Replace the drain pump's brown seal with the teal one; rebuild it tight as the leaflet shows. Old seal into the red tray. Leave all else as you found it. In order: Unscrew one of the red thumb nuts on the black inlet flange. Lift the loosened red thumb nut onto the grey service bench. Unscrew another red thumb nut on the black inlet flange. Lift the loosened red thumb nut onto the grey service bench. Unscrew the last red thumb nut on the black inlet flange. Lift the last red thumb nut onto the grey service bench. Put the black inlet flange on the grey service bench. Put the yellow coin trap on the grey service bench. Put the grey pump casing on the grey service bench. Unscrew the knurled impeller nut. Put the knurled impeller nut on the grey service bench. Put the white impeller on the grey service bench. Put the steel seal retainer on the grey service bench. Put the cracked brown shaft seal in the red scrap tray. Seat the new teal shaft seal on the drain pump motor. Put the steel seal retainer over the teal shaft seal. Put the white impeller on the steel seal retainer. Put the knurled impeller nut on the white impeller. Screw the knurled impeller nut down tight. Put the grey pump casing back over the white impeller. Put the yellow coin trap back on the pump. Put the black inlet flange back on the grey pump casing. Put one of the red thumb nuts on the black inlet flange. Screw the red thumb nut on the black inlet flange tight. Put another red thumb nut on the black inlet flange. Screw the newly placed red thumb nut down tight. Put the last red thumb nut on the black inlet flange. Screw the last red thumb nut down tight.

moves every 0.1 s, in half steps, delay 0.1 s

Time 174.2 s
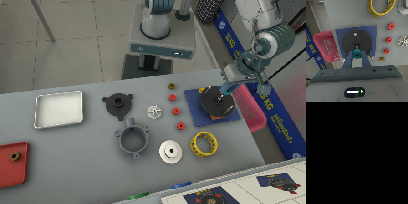C562 R580627329501600501402501480026e537538399

R498506500
hold
hold
hold
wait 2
R500516500e495504493
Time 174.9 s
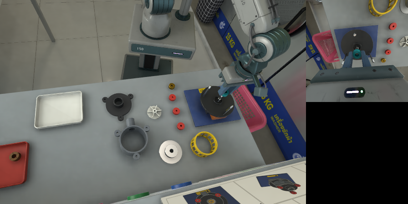C562 R580629329501600501402502480026e537538399

R500532500e497508487
R500538498
R502534500
R502528500
R500524500
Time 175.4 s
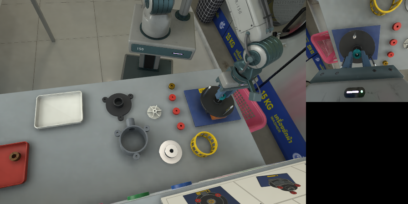C562 R580636329501600501402501480026e537540396

R500520500
R500520500
R500518500
R500518500
hold
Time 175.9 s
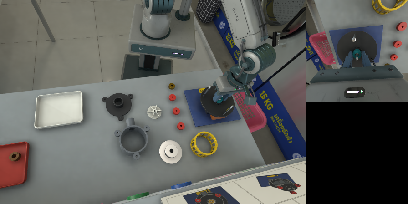C562 R580642329501600501402501480027e538541394

hold
R498506502500500500513
hold
hold
hold
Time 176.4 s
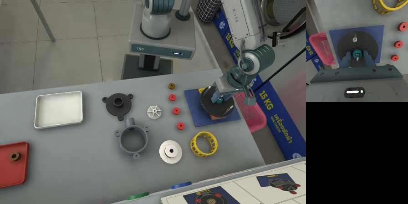C562 R580642329501600501402501480039e538541394

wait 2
R496486499
R496464499
R500442500
R500434502
R500434500
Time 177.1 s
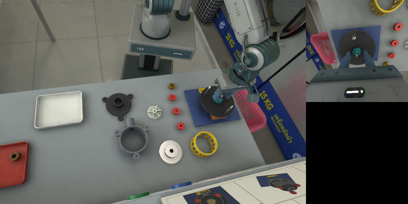C562 R580636329501600501402501480040e537540396

R498434498
R490434490
R477438476
R453460454
R435488434500500502519
